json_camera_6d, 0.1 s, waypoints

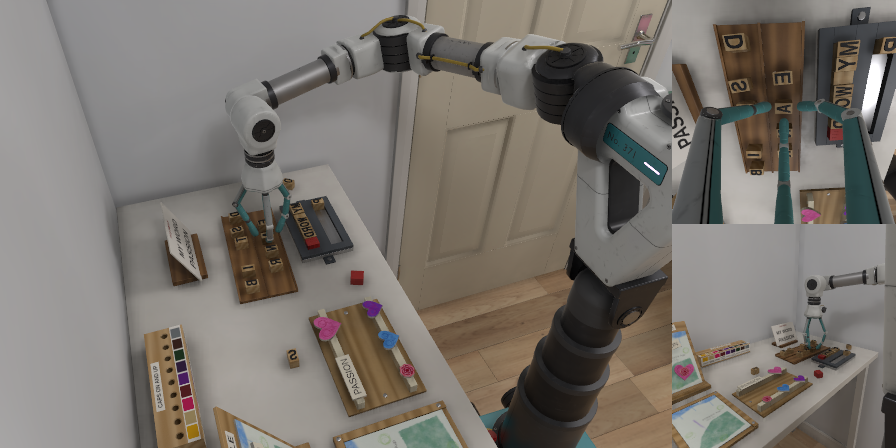R -154 23 1267, 0 75 66, 97 17 -19, 34, tips 0 -29 200, 25 15 200, -9 6 200. Base. Camera 892, 0 -75 -66
{"arm": {"position": [-0.154, 0.023, 1.267], "rotation": [0.261, -0.637, 0.725, 0.965, 0.174, -0.194], "gripper": 0.034, "thumb": [0.000, -0.029, 0.200], "index": [0.025, 0.015, 0.200], "middle": [-0.009, 0.006, 0.200]}, "base": [0.000, 0.000, 0.000]}

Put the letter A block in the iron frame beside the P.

{"arm": {"position": [-0.153, 0.029, 1.272], "rotation": [0.268, -0.638, 0.722, 0.963, 0.174, -0.203], "gripper": 0.033, "thumb": [0.000, -0.030, 0.200], "index": [0.026, 0.015, 0.200], "middle": [-0.010, 0.005, 0.199]}, "base": [0.000, 0.000, 0.000]}
